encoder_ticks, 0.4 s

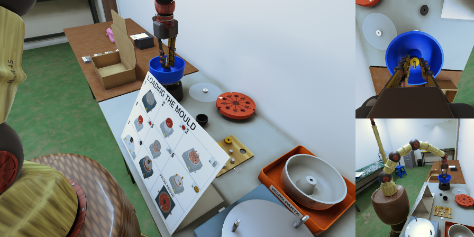R joints -31 39 22 63 0 56 126, 660 374 185, 0 0 -100, -100 10 0, 28. Torso joints 246. Base. Camera 141 -269 613, 49 54 -69, 74 -67 1
1699,2495,2295,2761,2050,2684,3485,28,246,0,0,2048

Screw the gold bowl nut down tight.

1700,2498,2293,2758,2052,2689,3947,40,246,0,0,2048
